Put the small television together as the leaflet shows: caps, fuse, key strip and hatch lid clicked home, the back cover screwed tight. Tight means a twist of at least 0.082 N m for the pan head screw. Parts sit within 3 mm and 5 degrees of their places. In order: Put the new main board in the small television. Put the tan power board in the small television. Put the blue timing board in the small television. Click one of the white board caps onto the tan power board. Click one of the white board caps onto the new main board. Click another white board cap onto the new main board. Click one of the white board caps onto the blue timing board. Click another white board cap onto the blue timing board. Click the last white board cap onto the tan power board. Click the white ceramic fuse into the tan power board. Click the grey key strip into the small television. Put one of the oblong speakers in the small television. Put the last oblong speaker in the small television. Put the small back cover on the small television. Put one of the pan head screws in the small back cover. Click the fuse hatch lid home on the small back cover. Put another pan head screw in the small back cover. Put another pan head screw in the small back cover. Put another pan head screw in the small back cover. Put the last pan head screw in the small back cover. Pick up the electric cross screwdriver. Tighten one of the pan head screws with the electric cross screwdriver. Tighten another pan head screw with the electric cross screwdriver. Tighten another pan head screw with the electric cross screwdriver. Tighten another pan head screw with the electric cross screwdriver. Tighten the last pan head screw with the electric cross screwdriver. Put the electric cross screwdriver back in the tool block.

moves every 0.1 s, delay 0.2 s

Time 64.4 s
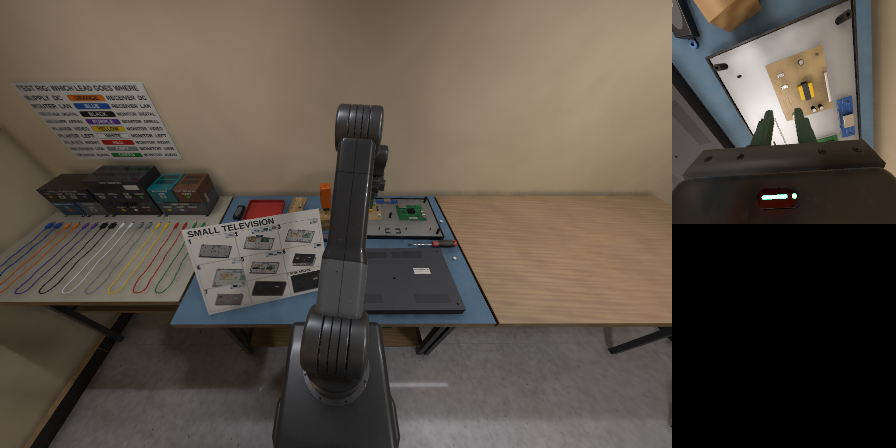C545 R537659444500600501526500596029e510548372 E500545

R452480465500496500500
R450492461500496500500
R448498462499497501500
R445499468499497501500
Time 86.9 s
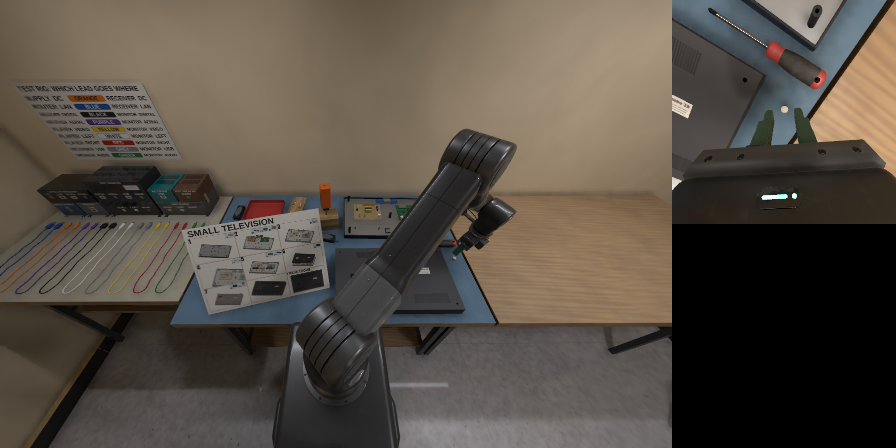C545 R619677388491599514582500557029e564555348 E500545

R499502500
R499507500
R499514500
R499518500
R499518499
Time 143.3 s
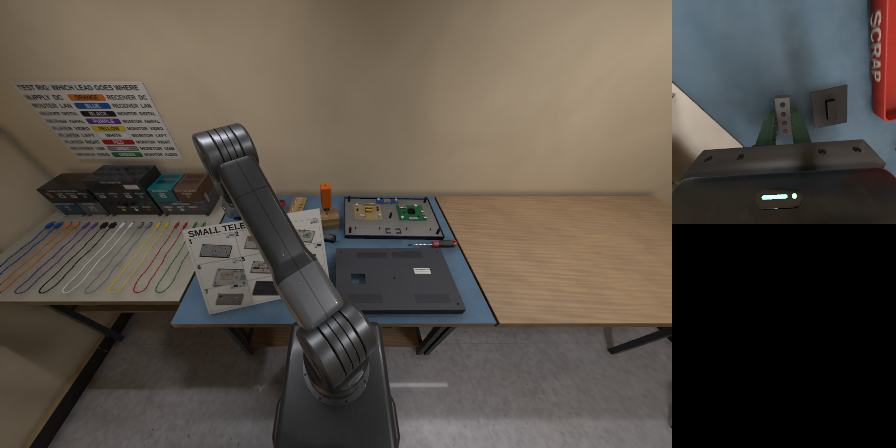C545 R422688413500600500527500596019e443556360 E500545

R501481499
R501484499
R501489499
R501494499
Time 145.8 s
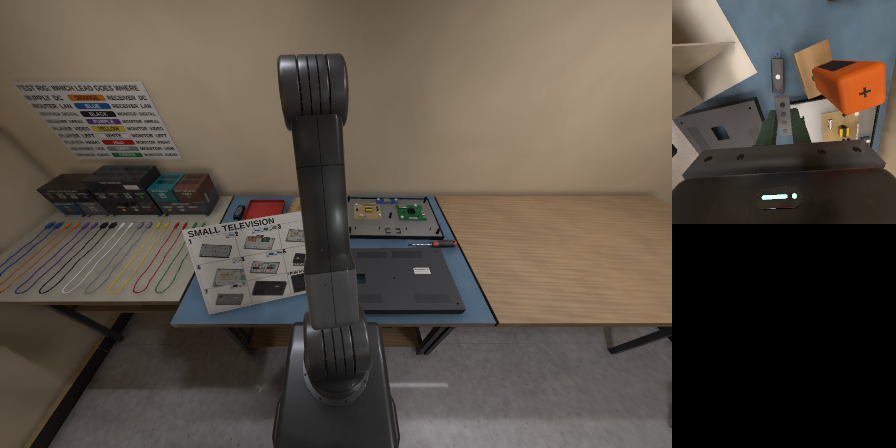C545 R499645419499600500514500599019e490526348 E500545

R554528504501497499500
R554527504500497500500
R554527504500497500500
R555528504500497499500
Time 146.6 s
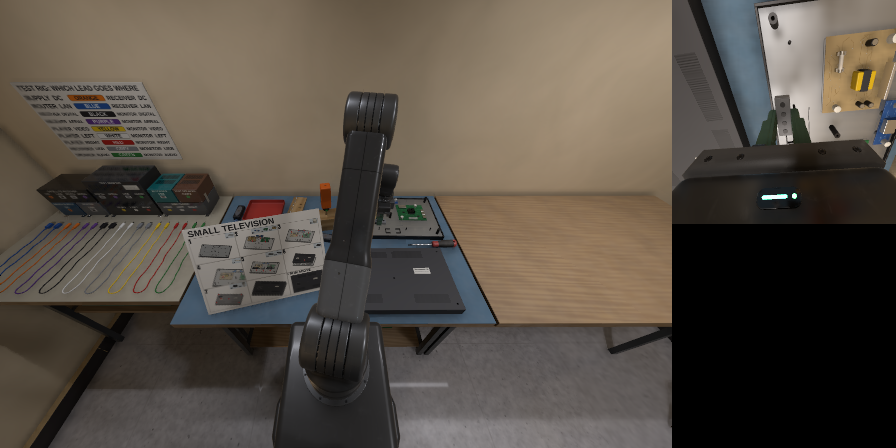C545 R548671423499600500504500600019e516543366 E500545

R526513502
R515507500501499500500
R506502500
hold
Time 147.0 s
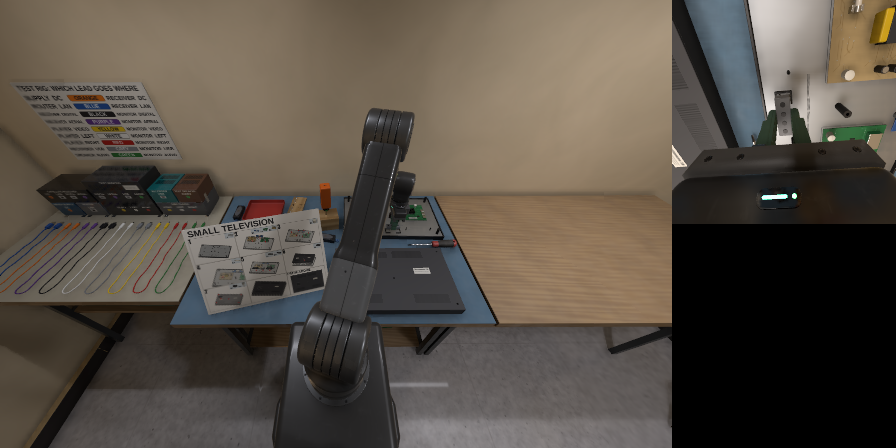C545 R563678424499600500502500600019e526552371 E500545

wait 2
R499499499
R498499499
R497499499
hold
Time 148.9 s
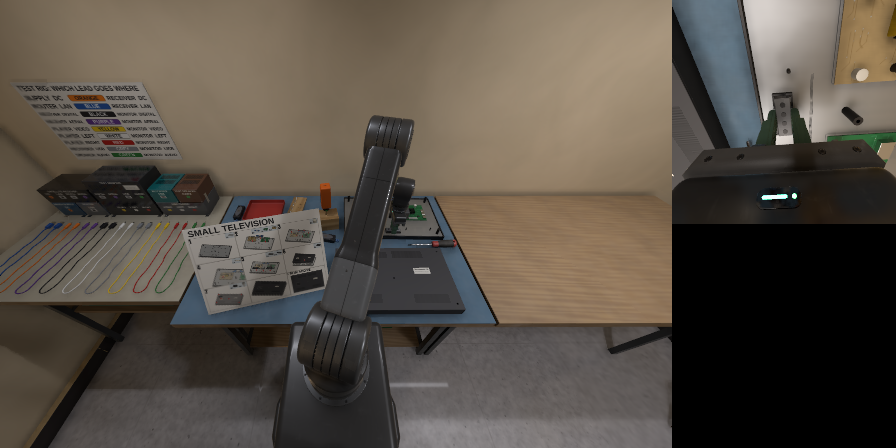C545 R564685424500600500502500600019e528557374 E500545

R499500499
hold
hold
R499500499500500501515
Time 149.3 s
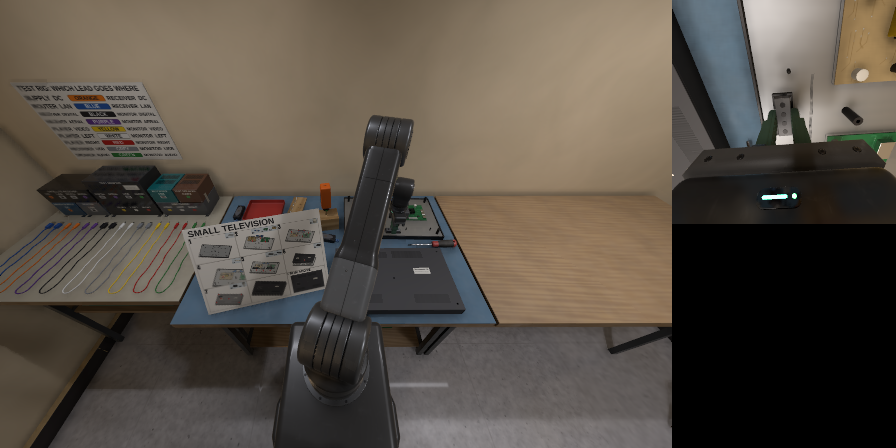C545 R563684424500600500502500600019e528556374 E500545

R499500499500500501513
hold
hold
R500499499
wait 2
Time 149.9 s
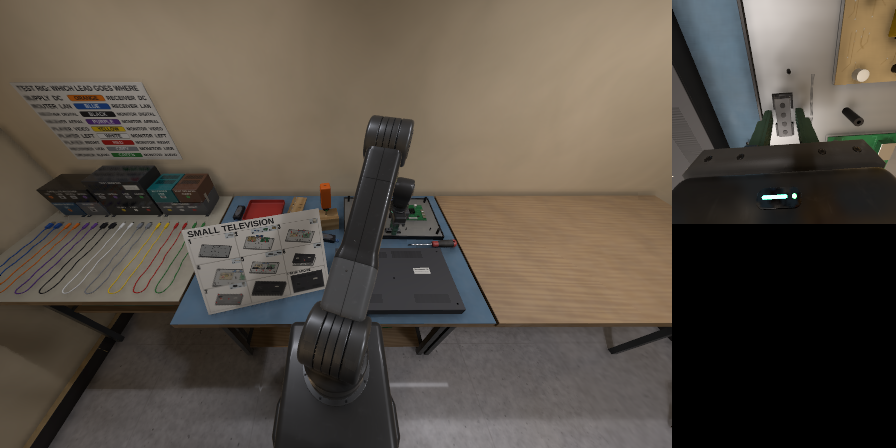C545 R563685424499600500502500600032e528557374 E500545

hold
R499493499
R498486499500500499517
R493478498
R485475497500501500500
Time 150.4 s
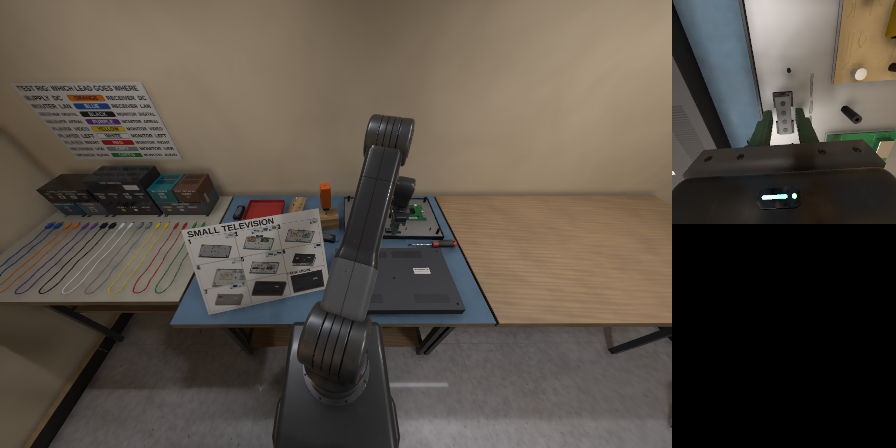C545 R563683424499600500502500600032e528556373 E500545

R467481495500503500500
R449492492500505500500
R440498491500505500500
R439499491500505500500
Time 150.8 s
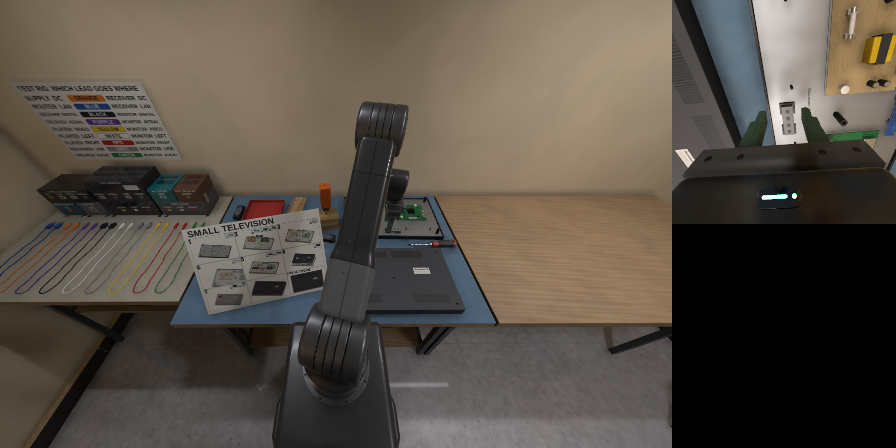C545 R553675423500600500505500600049e522548369 E500545

R439499491500506500500
R439499490500505500500
R439499490500505501500
R440500490500505501500
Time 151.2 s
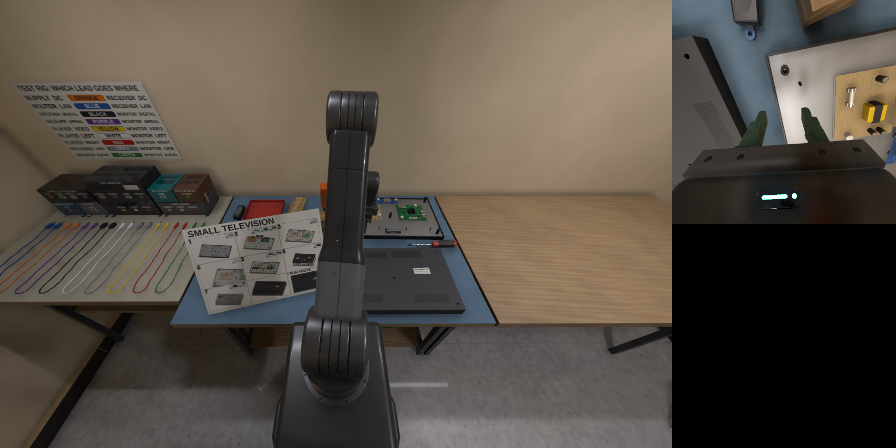C545 R526674419501600500513500599049e507542368 E500545

R448500492500505500500
R458501493500504500500
R471503495500502501500
R483503497500501501500
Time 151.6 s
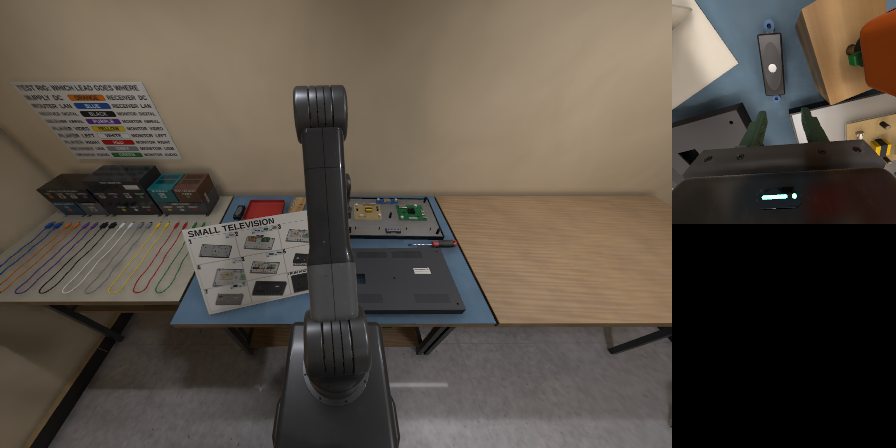C545 R502674416501600500521500598049e492539365 E500545

R493502498
hold
hold
hold
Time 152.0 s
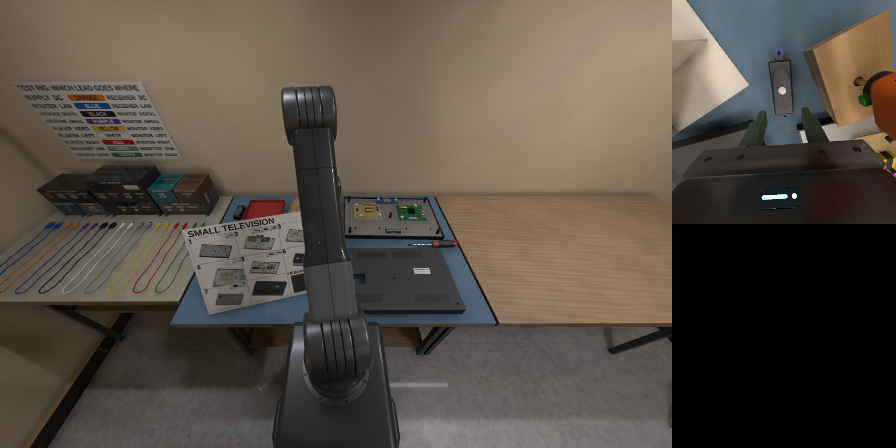C545 R495676415500600500522500597049e486540365 E500545

hold
hold
R501499500
hold
R501500499
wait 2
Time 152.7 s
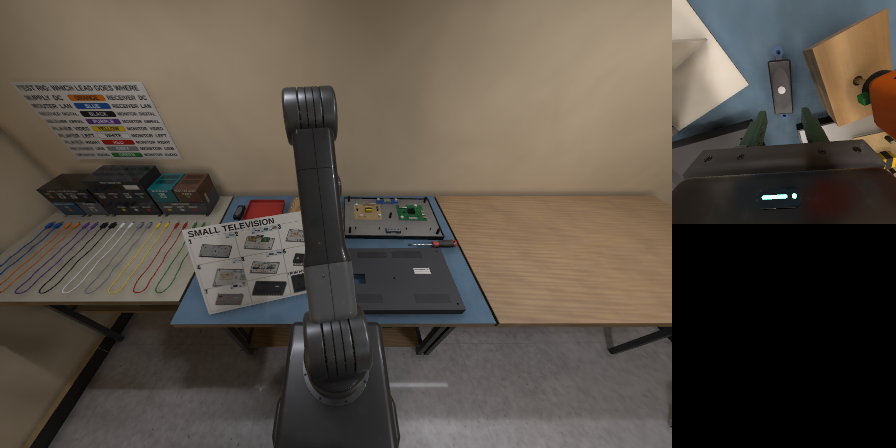C545 R495676415500600500522500597049e486540365 E500545

R501502499
R501507498
R500514498
R500519499
R500519500
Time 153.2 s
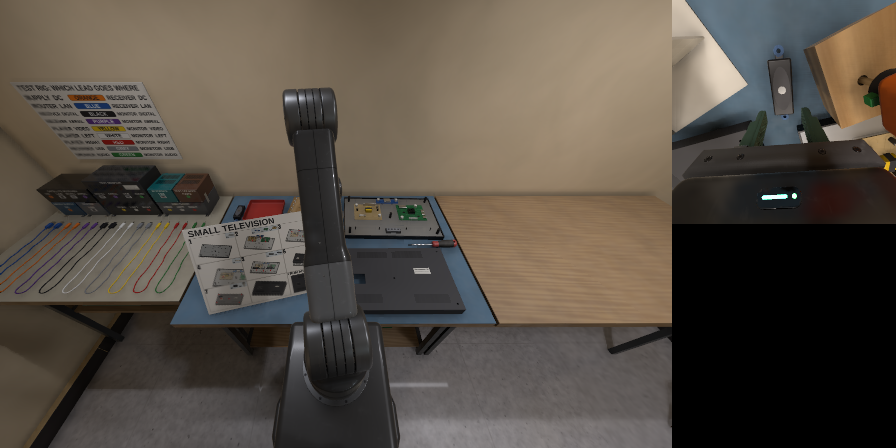C545 R495678415500600500522500597049e486541366 E500545

R500515499
R500509499
R501505499
hold
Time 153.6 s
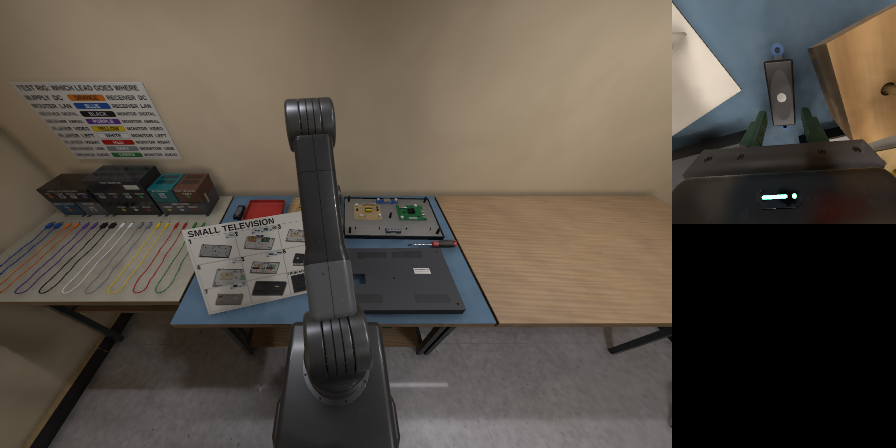C545 R495686415500600500522500597049e486546370 E500545

R500500499
R500499499500500500460
R500499499500500500460
R500499500500500500460
hold
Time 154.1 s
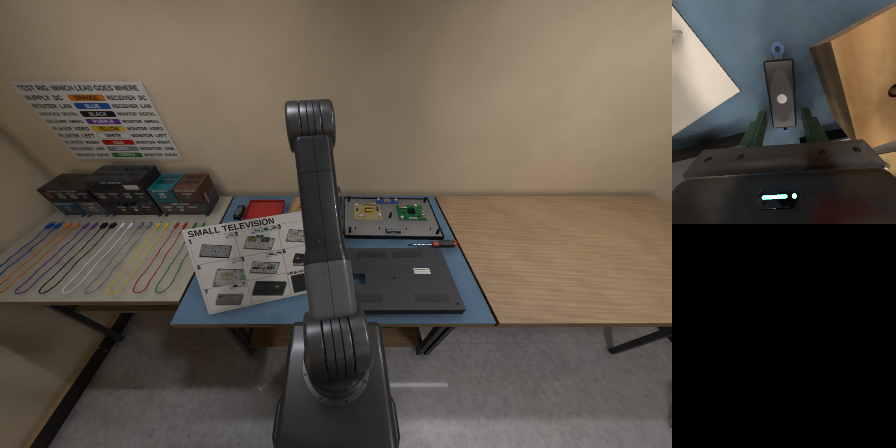C545 R495687415500600500522500597049e486547371 E500545

R500499499500500500466
hold
hold
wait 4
R500496499
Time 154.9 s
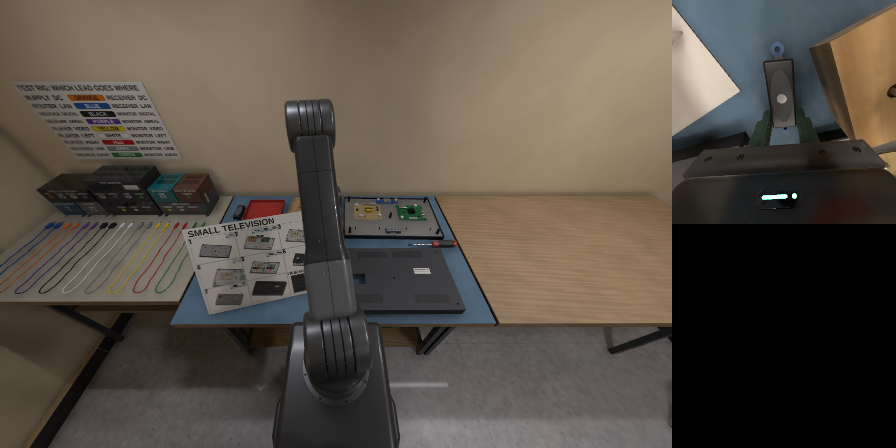C545 R495687415500600500522500597033e485547371 E500545

R500491499
R500485499
R501481499
R501483499
R500489499
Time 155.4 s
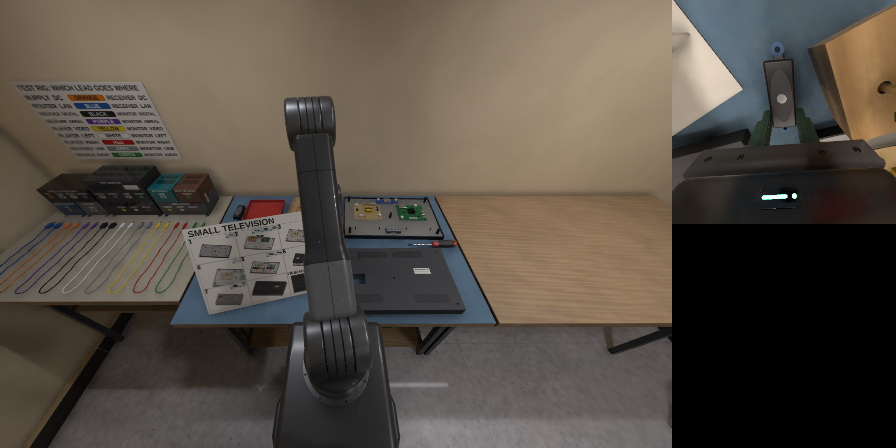C545 R495683415500600500522500597033e486545369 E500545

R500494500
hold
hold
hold
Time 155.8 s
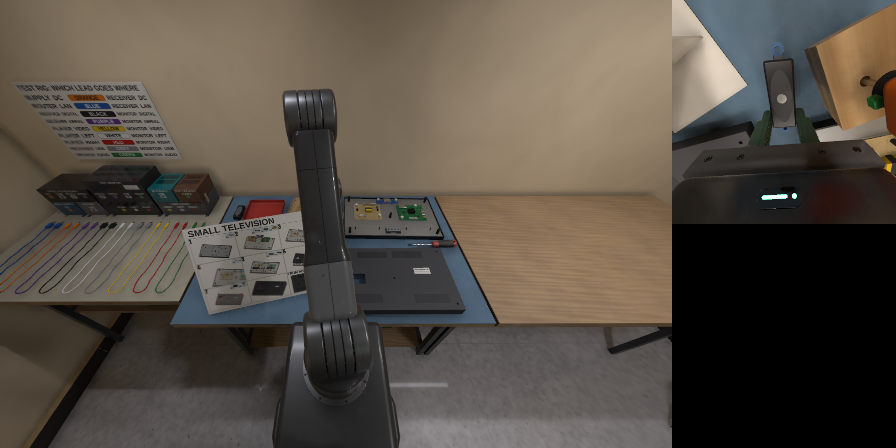C545 R495678415500600500522500597033e486541366 E500545

R505496499
R512492500
R524487502500499500500
R535483503500498500500
R547483505500497500500
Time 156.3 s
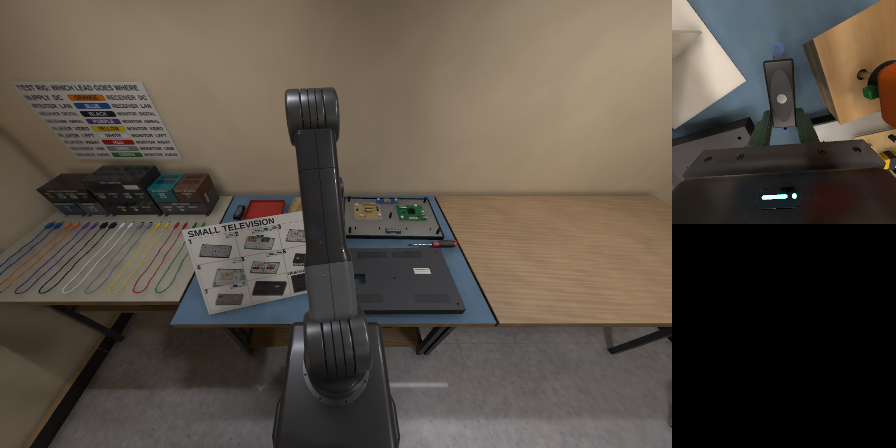C545 R499676415500600499522501598033e490540365 E500545

R556487506500497500500
R560492506500497500500
R561496506500497499500
R562499506501497499500
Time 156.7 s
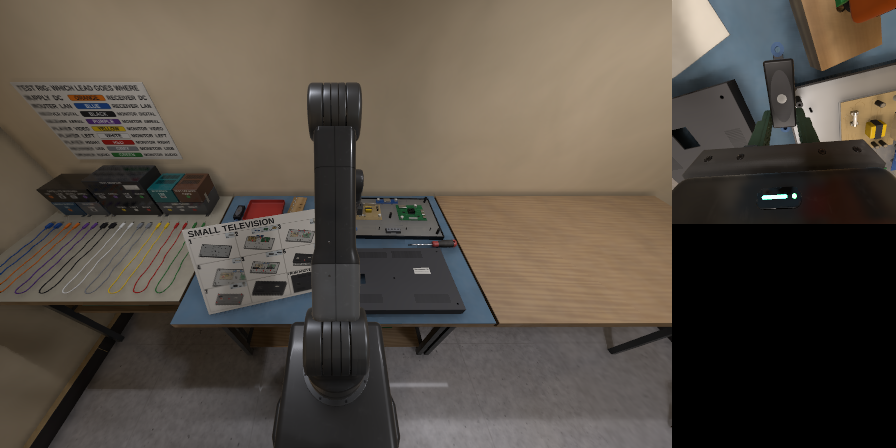C545 R521670418500600499518501598033e504539364 E500545

R562500506501497500500
R562499506500497500500
R561499506500497499500
R561499506500497499500
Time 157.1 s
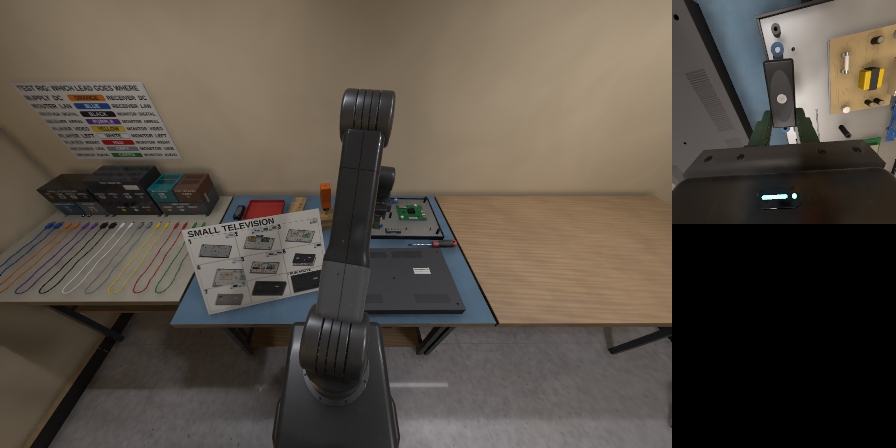C545 R545670420499600500514500599033e516542366 E500545

R561501506500497499500
R560505506500497500500
R557509505500497500500
R550512504501497499500
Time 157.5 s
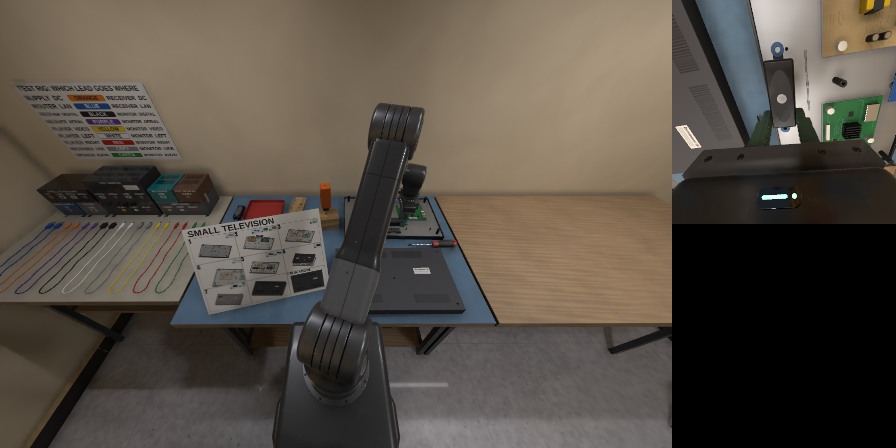C545 R573670423500600499509501600033e531550367 E500545

R540512504501497499500
R527509503
R515506501
R506503499
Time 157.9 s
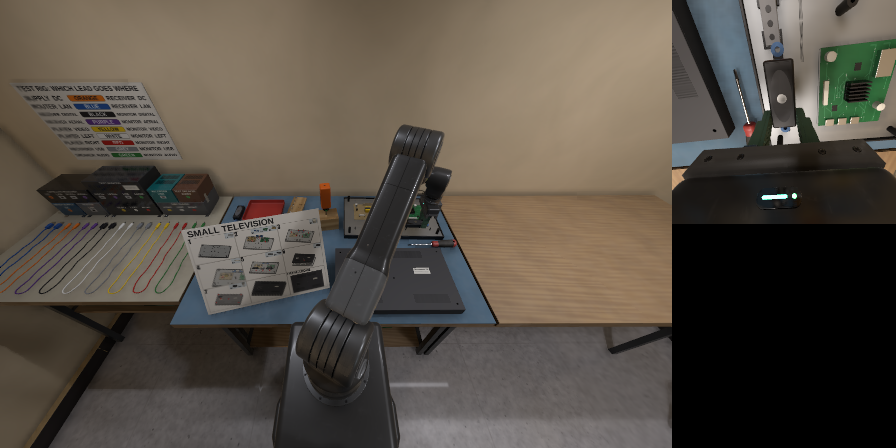C545 R595675425500600499504501600033e544562370 E500545

hold
hold
hold
hold
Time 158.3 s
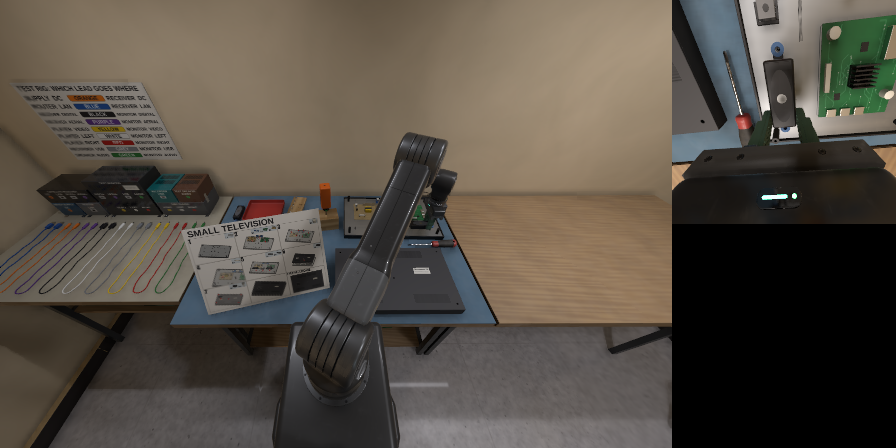C545 R600677425500600500504500600033e547565370 E500545

R498498500
hold
R498498499
hold
hold
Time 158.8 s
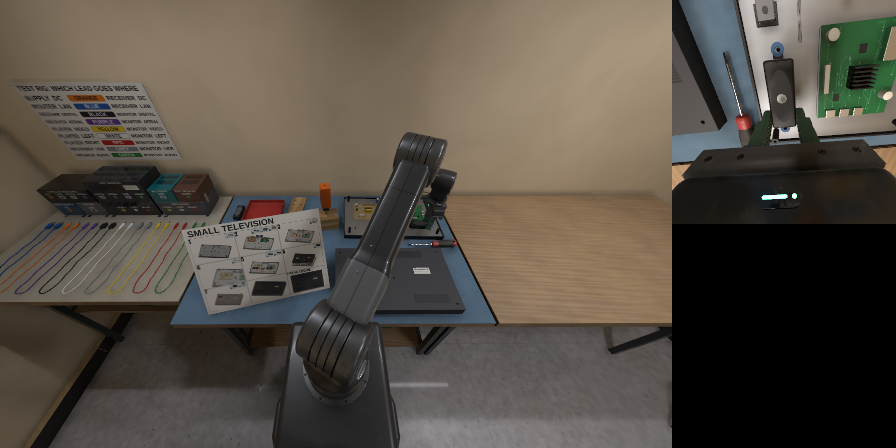C545 R600677425500600500504500600033e547565370 E500545

hold
R499502500
R499505500500499500500
R499507499
R499507499
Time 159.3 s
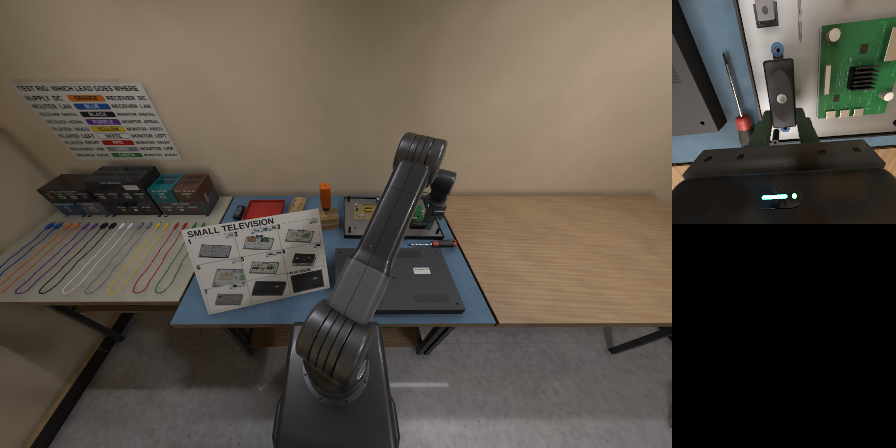C545 R599678426500600500504500600033e547565371 E500545

R499507499
R499506499
R499505499
R500504499
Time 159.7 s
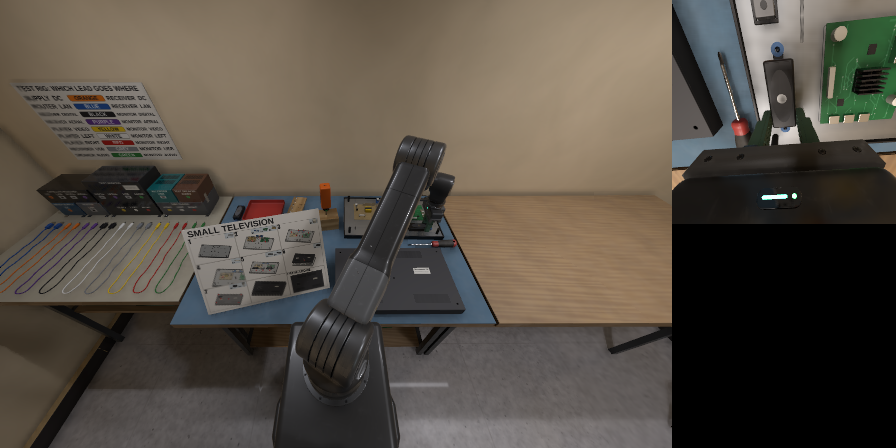C545 R599682426500600500503500600033e547567372 E500545

R500502499
hold
hold
R499501499500500500514
R499501499500500500512
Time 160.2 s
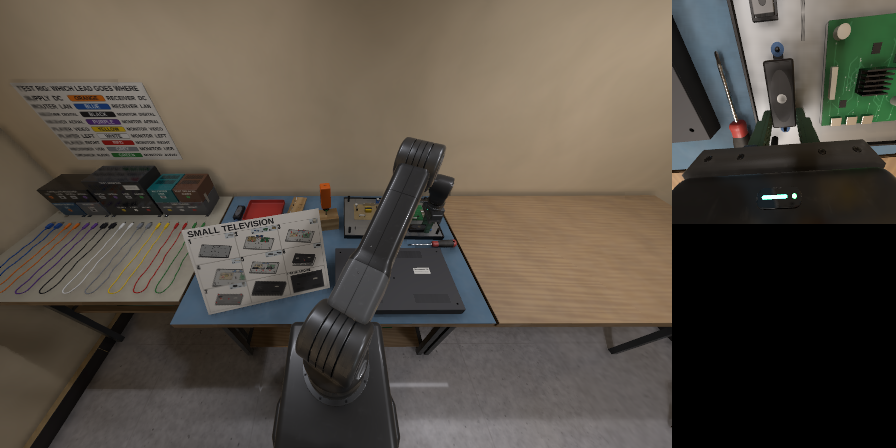C545 R600683426500600500503500600033e548569372 E500545

hold
hold
hold
hold
hold
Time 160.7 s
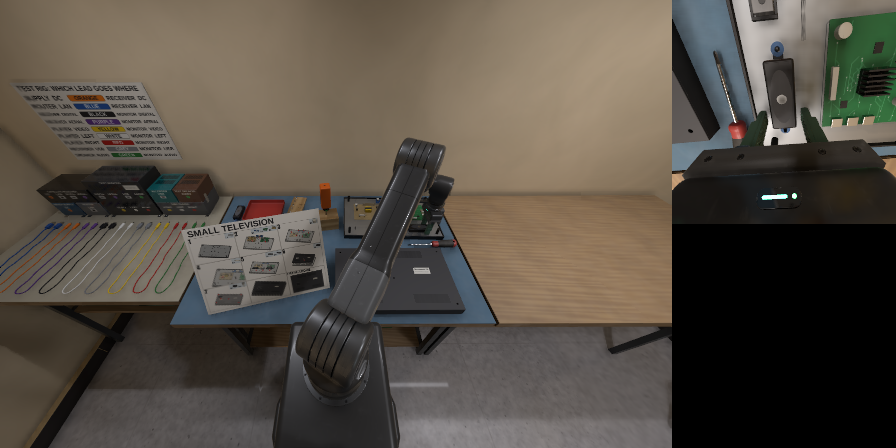C545 R600684426500600500503500600046e548569372 E500545

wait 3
R499494499
R499488499
R499480499
R499475499
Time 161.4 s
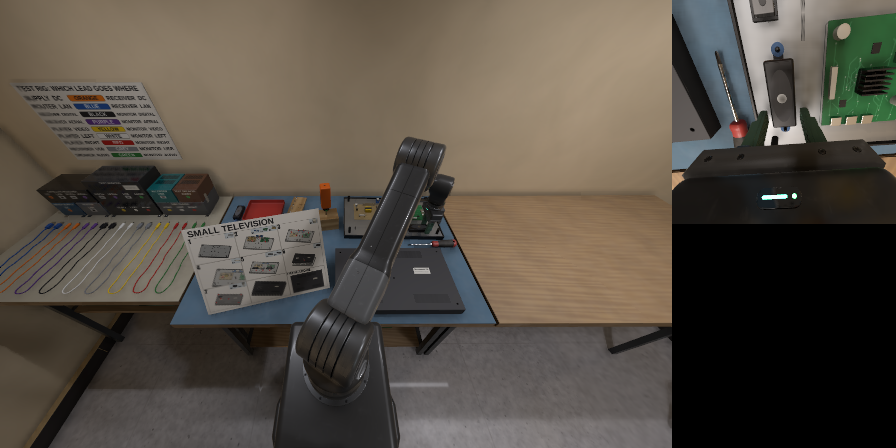C545 R600682425500600500503500600045e548568372 E500545

R499478499
R499485499
R499493499
hold
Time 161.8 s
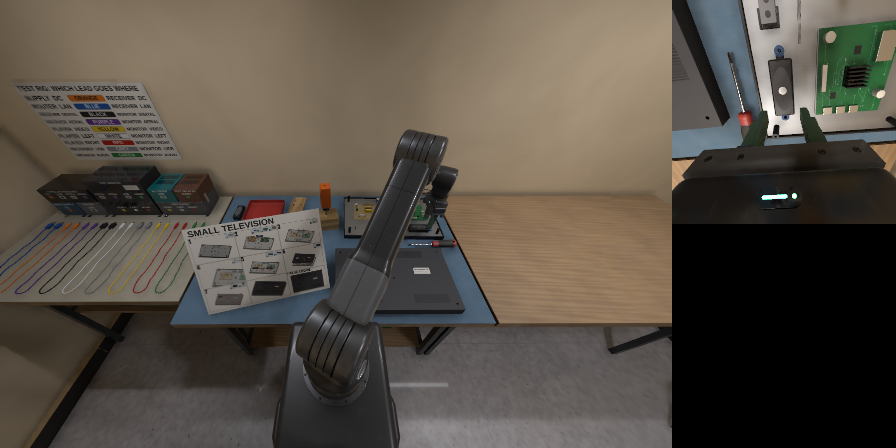C545 R600673425500600500503500600045e546563370 E500545

hold
B500504500
B502516500
B503531500
B504544499
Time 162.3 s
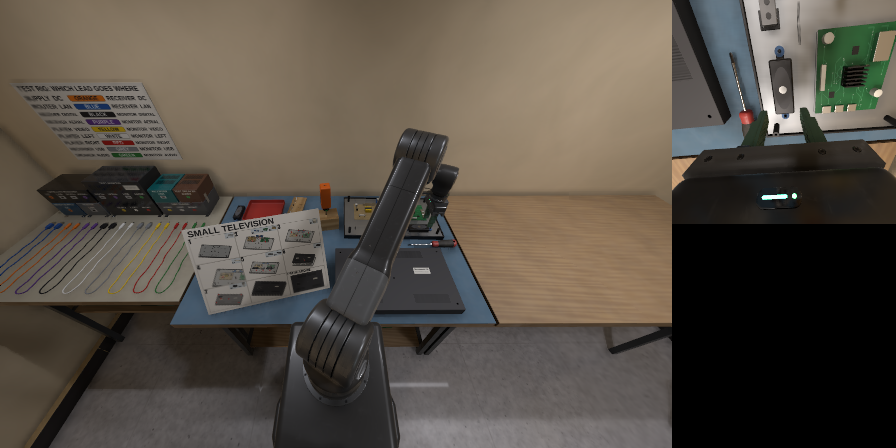C545 R599672425500600500503500600045e546562369 E500545

B505551499
R500498499 B505550499
B504543500
B503532500
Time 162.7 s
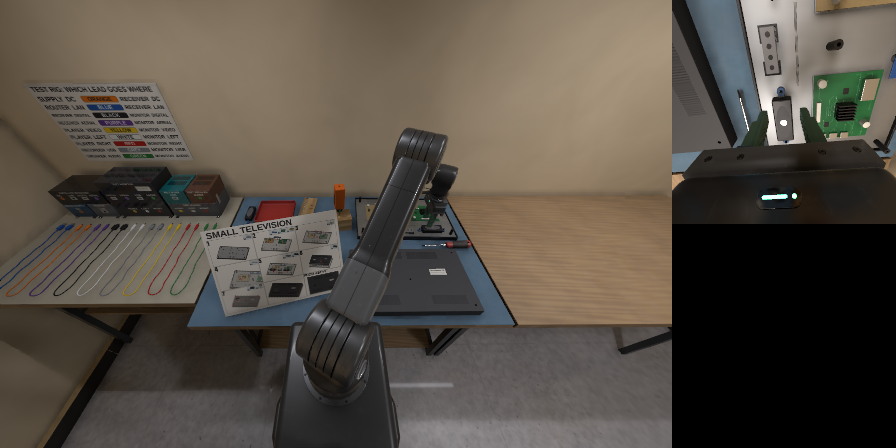C545 R599672426500600500503500600045e546562369 E500545

B502516500
hold
hold
hold
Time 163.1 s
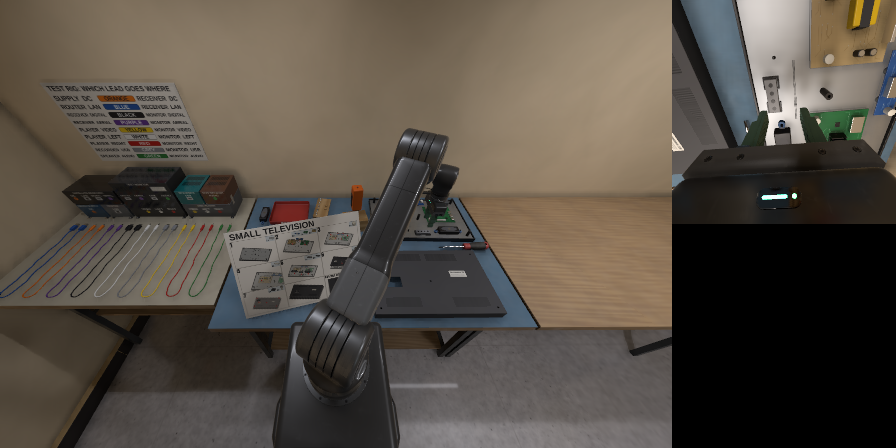C545 R600672425500600500503500600045e548562369 E500545

hold
R493494500500501500494
R487489501500503500500
R477480502500506500500
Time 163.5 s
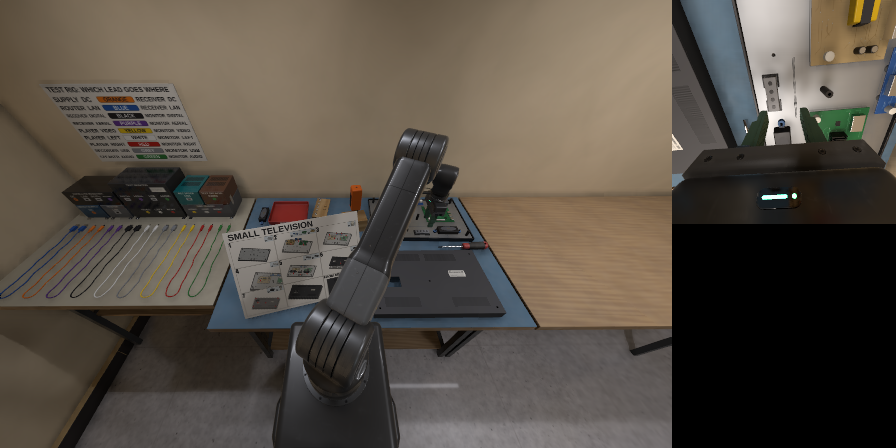C545 R600672425500600500503500600045e546562369 E500545

R467471504500508500504
R458463505500510500500
R453460506500512500500
R450458506500512500500
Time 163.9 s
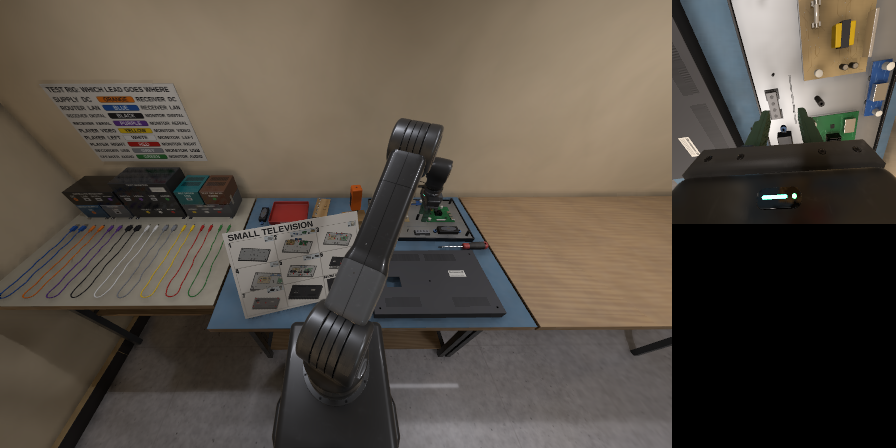C545 R590664427500600500511500599039e539555367 E500545

R450458506500512500500
R450458506500513500500
R451458507500513501500
R451458507500512501500
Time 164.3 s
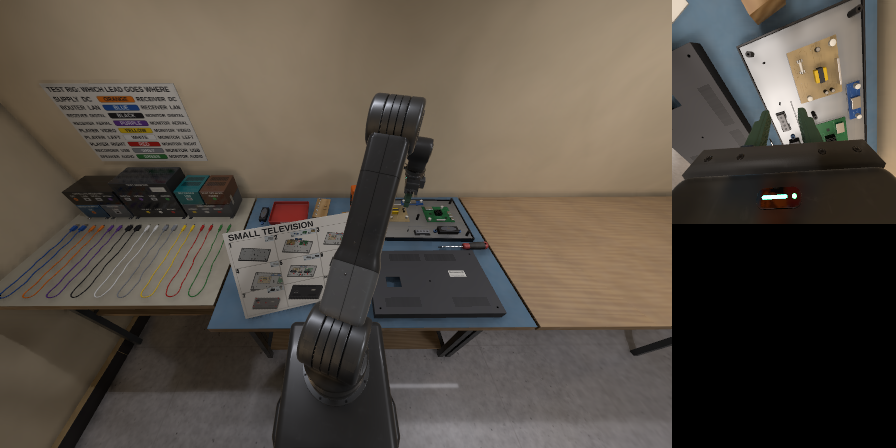C545 R569646430501600500530500596039e525541362 E500545

R450457507500512500500
R450458506500512500500
R450460506500512501500
R446467507500513501500
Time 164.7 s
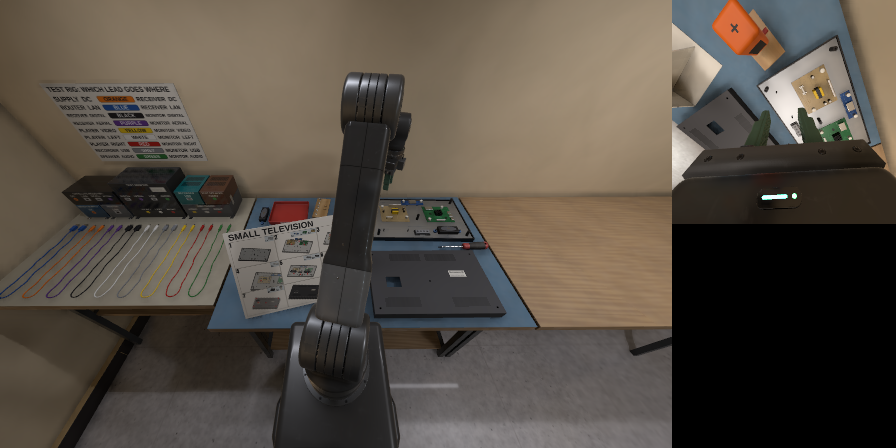C545 R544625435501600500550499587039e510530354 E500545

R442477508499513501500
R439493509499513500500
R438507509500513500500
R440520508500512501500
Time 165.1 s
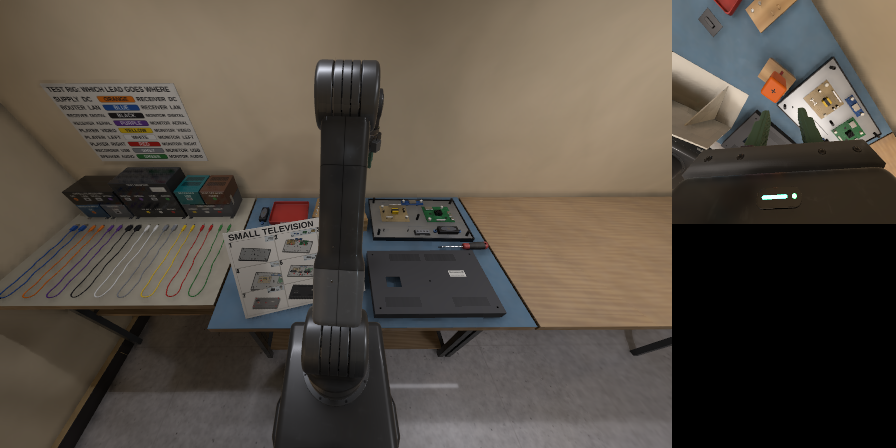C545 R523613438500600500564500577039e502528352 E500545

R444529507500512501500
R446533507501512500500
R446533507501512500500
R447533507500513501500
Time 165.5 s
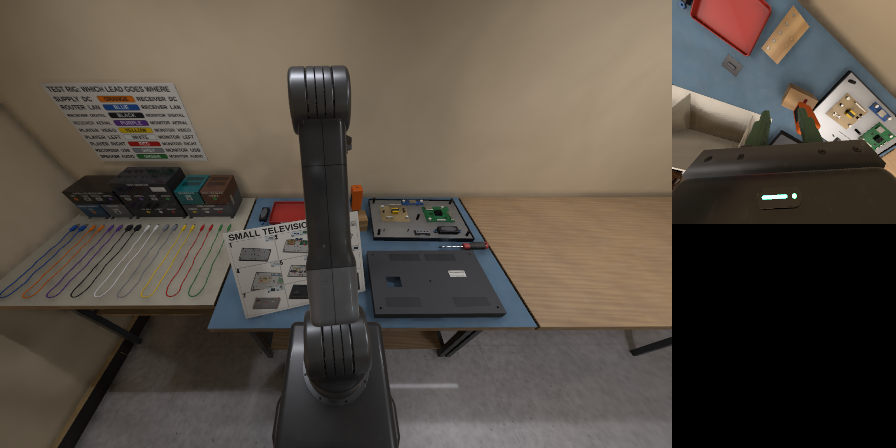C545 R497621442500600499578500563039e490531356 E500545

R447534507500513501500
R447534507501512500500
R446534507501512500500
R446533508501512501500
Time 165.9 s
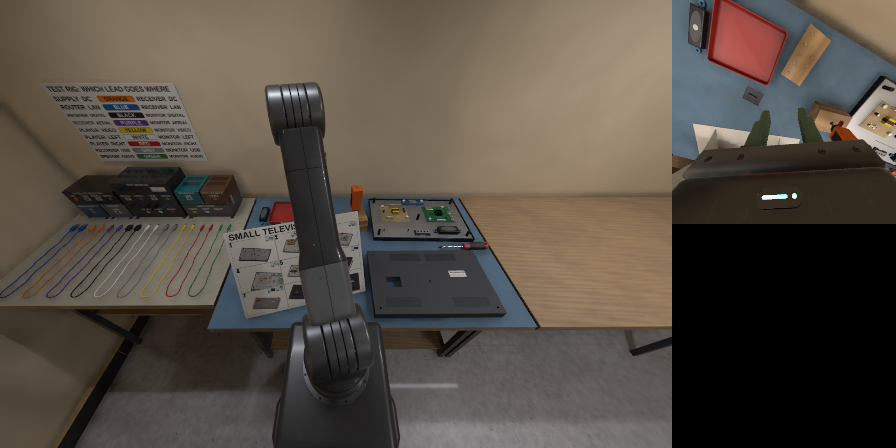C545 R473636446500600499589500546039e478539362 E500545

R447533507500512501500
R448533507500512501500
R447534507501512501500
R447534507501513500500
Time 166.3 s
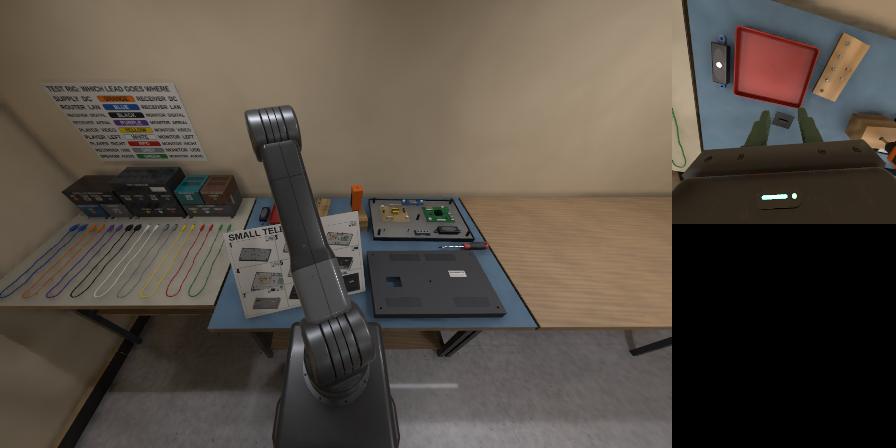C545 R446654451501600499596500526039e461555370 E500545

R448533507500512500500
R454529507500511501500
R462524506501509501500
R474516503501506501500
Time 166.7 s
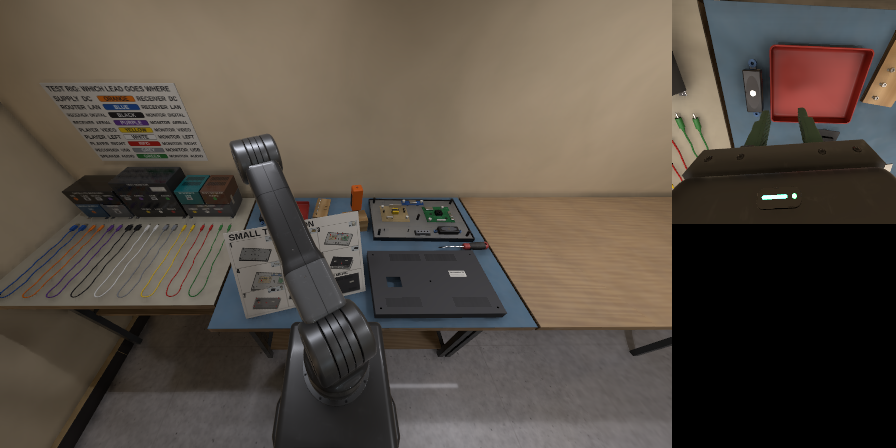C545 R422669454501600499600499508039e448574375 E500545

R485509501500504501500
R494503501
R499501500
R501499499501500500500
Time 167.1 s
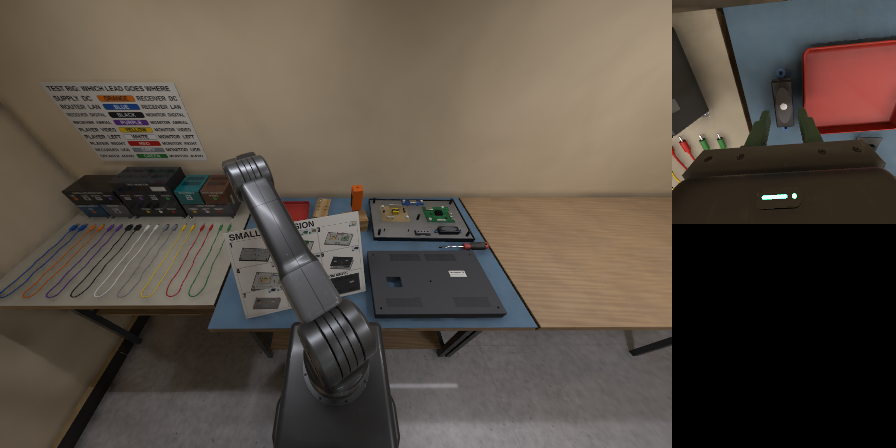C545 R412676456500600499600500499039e443583376 E500545

R501498499
hold
hold
hold
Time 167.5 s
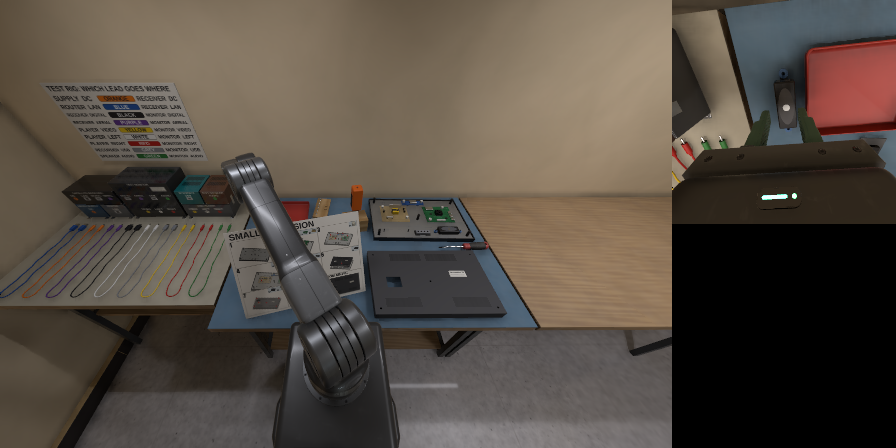C545 R412676456500600500600500499039e443583376 E500545

R502499499
R503499499
R503499499
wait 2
R501498499500498500540
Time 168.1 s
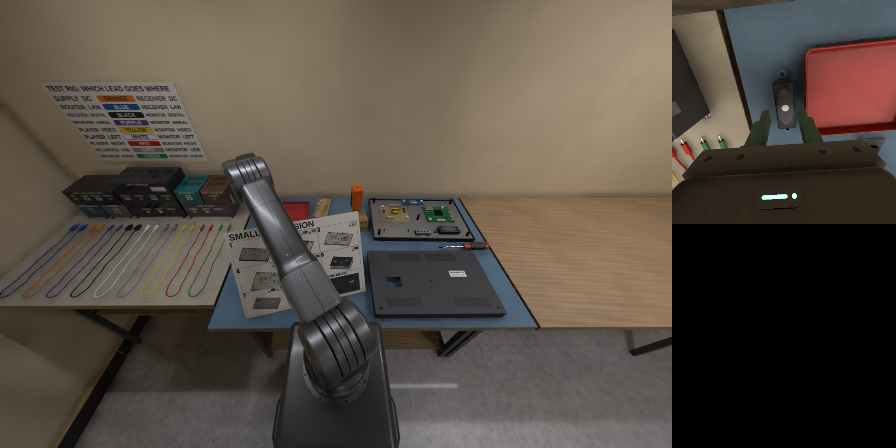C545 R412676456500600500600500499039e444583376 E500545

R501498499500492500540
R501498499500485500540
R501498499500476500540
R501498499500469500540
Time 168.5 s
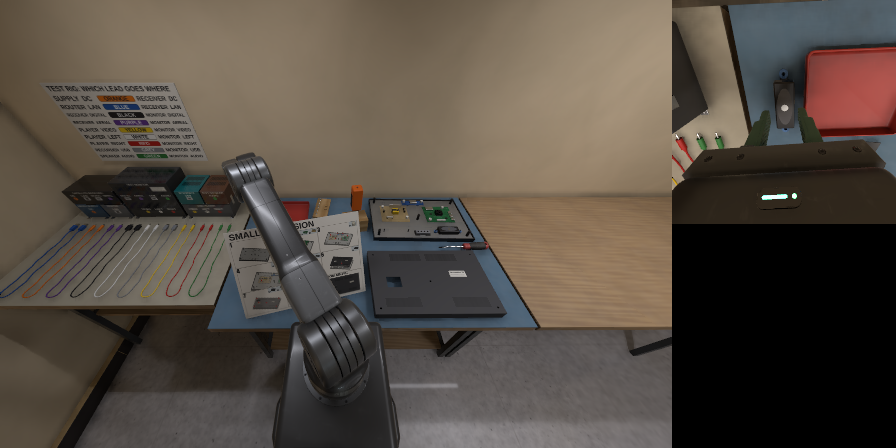C545 R412676456500600500600500508039e444582376 E500545

R502498498500467500540
R502497498500467500523
R501497499500467500500
R501498499500467500500
